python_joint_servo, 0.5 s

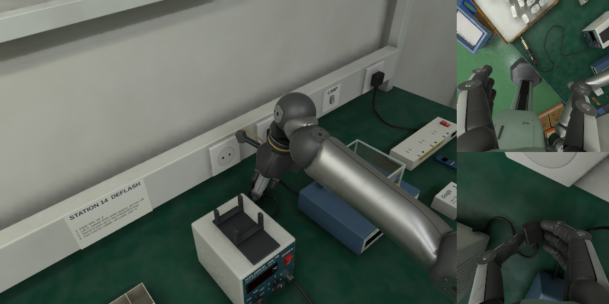R joints 41 24 29 67 28 -96 42, 606 -649 49, 29 -10 -95, -28 -96 1, 34, tips 0 -23 144, 23 22 145, 0 28 148, -23 24 146. L joints 160 -14 -136 71 -48 84 -92, 480 -68 462, 0 0 -100, 0 -100 0, 126, tips 0 76 145, 23 -74 147, 0 -74 147, -23 -74 147. Torso joints 621. Camera 558 -69 626, 15 -77 -62, -99 -14 -7
right.servo_j([0.708, 0.418, 0.508, 1.165, 0.480, -1.681, 0.734])
right.gripper.move(0.034)
right.move_thumb(0.000, -0.023, 0.144)
right.move_index(0.023, 0.022, 0.145)
right.move_middle(0.000, 0.028, 0.148)
right.move_ring(-0.023, 0.024, 0.146)
left.servo_j([2.800, -0.239, -2.366, 1.231, -0.841, 1.468, -1.608])
left.gripper.move(0.126)
left.move_thumb(0.000, 0.076, 0.145)
left.move_index(0.023, -0.074, 0.147)
left.move_middle(0.000, -0.074, 0.147)
left.move_ring(-0.023, -0.074, 0.147)
torso.move(0.621)

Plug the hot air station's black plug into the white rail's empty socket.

right.servo_j([0.770, 0.469, 0.425, 1.019, 0.459, -1.733, 0.770])
right.gripper.move(0.026)
right.move_index(0.023, 0.018, 0.146)
right.move_middle(0.000, 0.021, 0.146)
right.move_ring(-0.023, 0.023, 0.146)
left.servo_j([2.798, -0.244, -2.372, 1.223, -0.838, 1.475, -1.609])
